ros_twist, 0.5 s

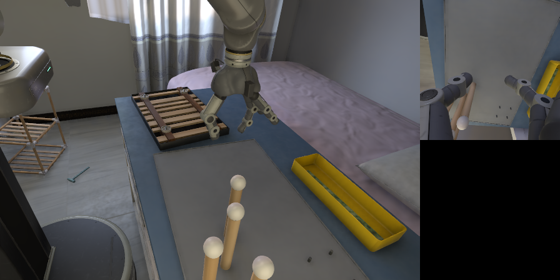R 623 -149 1010, 2 1 -100, 97 22 2, 59, tips 0 -45 176, 30 124 157, 0 38 178, -30 124 157. Base. Camera 406 -676 1366, 25 78 -57, 96 -25 7

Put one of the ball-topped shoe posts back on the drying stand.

twist: {linear: {x: -0.041, y: -0.236, z: 0.068}, angular: {x: 0.00, y: 0.03, z: 0.01}}
gripper: {position: 0.056}
thumb: {thumb_x: 0.000, thumb_y: 0.014, thumb_z: 0.001}
index: {index_x: 0.000, index_y: 0.004, index_z: -0.002}
middle: {middle_x: 0.000, middle_y: 0.008, middle_z: 0.001}
ring: {ring_x: 0.000, ring_y: 0.004, ring_z: -0.003}
cmd_vel: {linear: {x: 0.000, y: 0.000}, angular: {z: 0.000}}
